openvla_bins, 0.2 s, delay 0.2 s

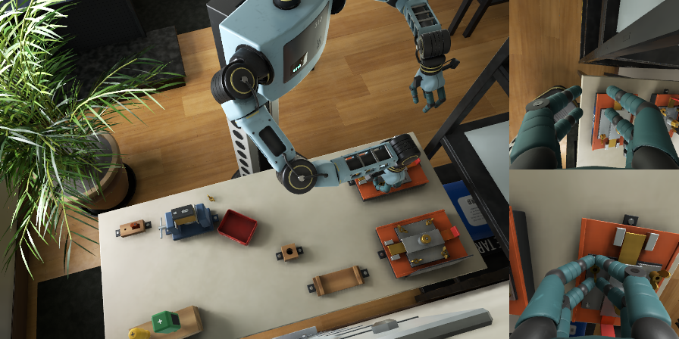R 420 44 1144, 7 44 90, -40 -81 43, 0, tips 19 -6 131, 19 8 131, -19 9 131, -19 -5 131. L 553 -218 1126, 28 57 77, 30 71 -64, 33, tips 19 25 131, 19 -24 131, -19 -24 131, -19 24 131. Base. Camera 1138, -7 -43 -90

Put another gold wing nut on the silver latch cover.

128 128 128 128 128 128 0 128 128 128 128 128 128 128 128 128 128 128 128 128 128 128 128 128 128 75 128 128 128 128 128 128 128 128 128 128 128 128 128 128 128
